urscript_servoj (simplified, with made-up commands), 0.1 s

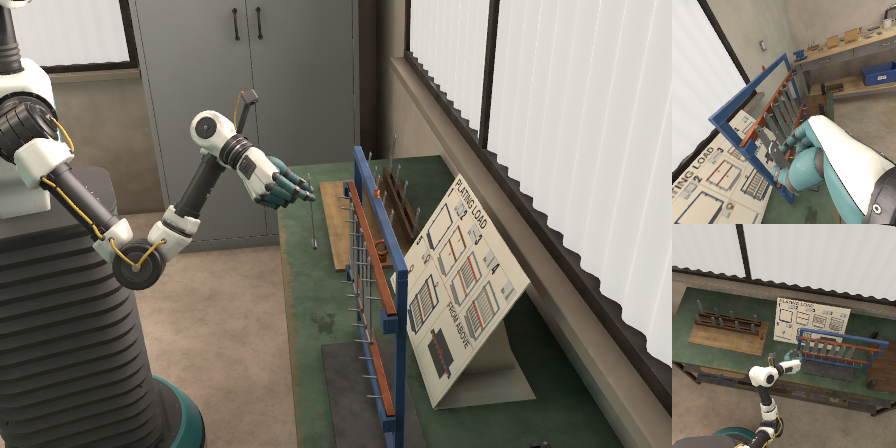R joints 30 27 116 -26 -100 109, 501 -475 1106, 80 -24 -54, -28 -96 1, 9, tips 15 30 124, 16 63 125, 7 44 67, -10 41 59, -22 41 54. Torso joints 315. Base. Camera 139 -1558 1681, 31 81 -49, 93 -37 -3
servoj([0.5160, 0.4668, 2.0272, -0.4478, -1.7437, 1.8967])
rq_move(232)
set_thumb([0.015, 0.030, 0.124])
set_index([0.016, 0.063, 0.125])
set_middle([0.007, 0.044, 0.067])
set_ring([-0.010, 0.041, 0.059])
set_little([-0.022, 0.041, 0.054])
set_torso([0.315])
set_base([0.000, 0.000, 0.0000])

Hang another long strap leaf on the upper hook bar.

rq_move(255)
set_thumb([0.015, 0.035, 0.123])
set_index([0.016, 0.058, 0.124])
set_ring([-0.010, 0.041, 0.060])
set_little([-0.021, 0.040, 0.054])
set_base([-0.021, -0.030, -0.0006])
